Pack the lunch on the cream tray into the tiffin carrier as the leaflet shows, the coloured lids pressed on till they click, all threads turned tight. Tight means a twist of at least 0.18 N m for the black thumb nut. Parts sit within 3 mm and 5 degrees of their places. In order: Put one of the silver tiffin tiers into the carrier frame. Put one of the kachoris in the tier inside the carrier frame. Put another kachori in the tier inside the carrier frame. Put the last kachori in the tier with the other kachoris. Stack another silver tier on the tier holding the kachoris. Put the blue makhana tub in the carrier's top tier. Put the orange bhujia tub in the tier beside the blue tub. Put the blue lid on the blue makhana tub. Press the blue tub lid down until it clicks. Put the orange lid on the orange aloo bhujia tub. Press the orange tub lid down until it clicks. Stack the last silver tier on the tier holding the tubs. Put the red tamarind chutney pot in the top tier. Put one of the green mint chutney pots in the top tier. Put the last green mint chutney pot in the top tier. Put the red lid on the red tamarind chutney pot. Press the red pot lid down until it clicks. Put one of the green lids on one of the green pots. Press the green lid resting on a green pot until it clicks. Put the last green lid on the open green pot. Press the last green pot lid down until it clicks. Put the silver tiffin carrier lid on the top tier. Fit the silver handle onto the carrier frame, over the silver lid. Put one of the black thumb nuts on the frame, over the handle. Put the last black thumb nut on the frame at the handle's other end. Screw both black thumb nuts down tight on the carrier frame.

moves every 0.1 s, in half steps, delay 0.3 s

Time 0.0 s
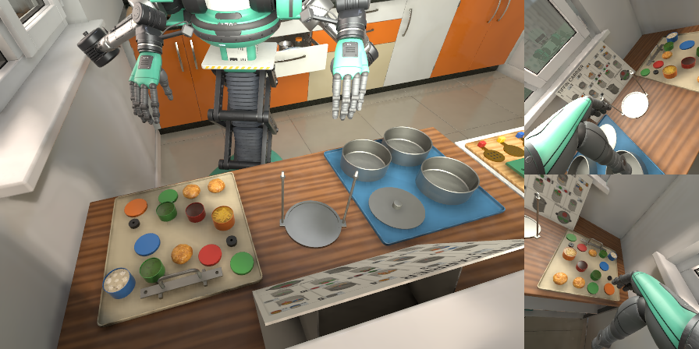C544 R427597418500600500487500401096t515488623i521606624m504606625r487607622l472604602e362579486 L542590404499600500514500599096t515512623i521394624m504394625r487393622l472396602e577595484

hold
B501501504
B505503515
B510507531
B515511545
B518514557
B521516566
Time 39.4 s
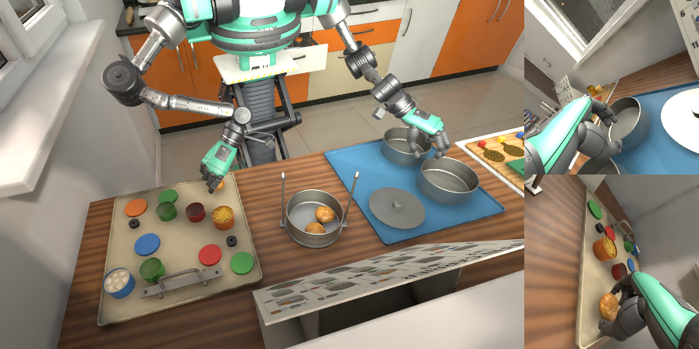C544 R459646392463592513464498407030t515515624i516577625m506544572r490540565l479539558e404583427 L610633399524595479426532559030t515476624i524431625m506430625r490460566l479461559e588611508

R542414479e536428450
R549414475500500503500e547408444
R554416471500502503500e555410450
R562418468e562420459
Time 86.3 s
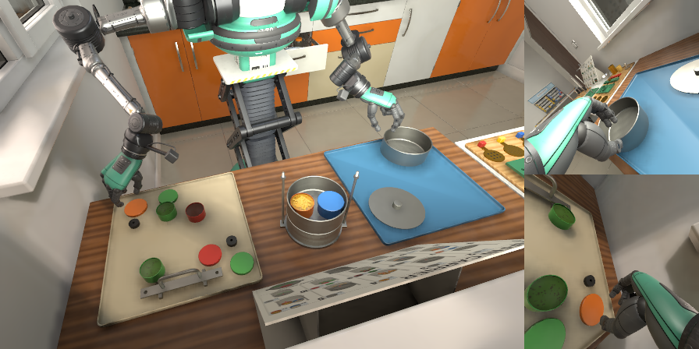C544 R401641375474596513447498415030t515516624i515578625m507544575r490540566l479539560e377555448 L593633435530594486414533540029t515475625i523431626m507431625r490460566l478461559e589610530

R501510502t500498500
R502510499
R500510500
R500510500
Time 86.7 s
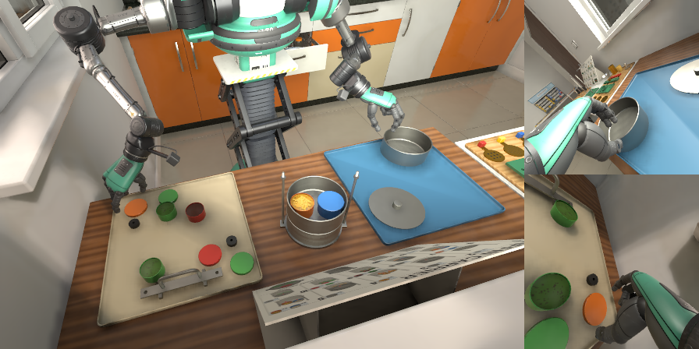C544 R401643375474596513447498415051t515502624i515591626m507544575r490540566l479539560e377556447 L593633435530594486414533540029t515475625i523431626m507431625r490460566l478461559e589610530

R501512502
R501512502
R501512502
R501514502
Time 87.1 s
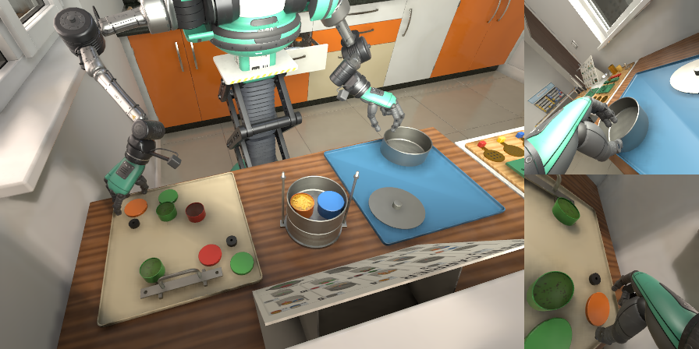C544 R401645375474596513447498415051t515502624i515591626m507544575r490540566l479539560e378556446 L593633435530594486414533540029t515475625i523431626m507431625r490460566l478461559e589610530

R500518500
R500520500
R500512500
R500504500502500499500
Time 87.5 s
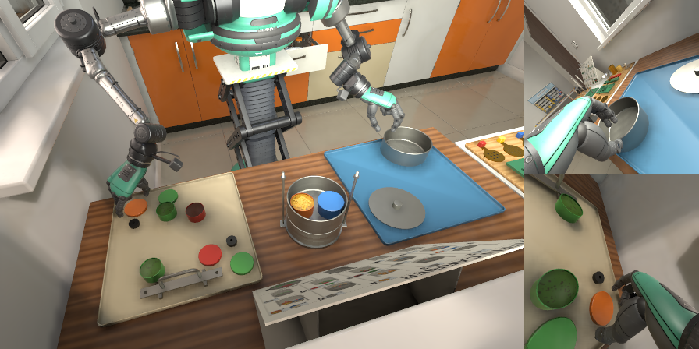C544 R402648376474596513447498415051t515502624i515591626m507544575r490540566l479539560e379557444 L593633435530594486414533540029t515475625i523431626m507431625r490460566l478461559e589610530

R500502500
hold
Rt501504500i500498500
R498500501t501506500i500496500
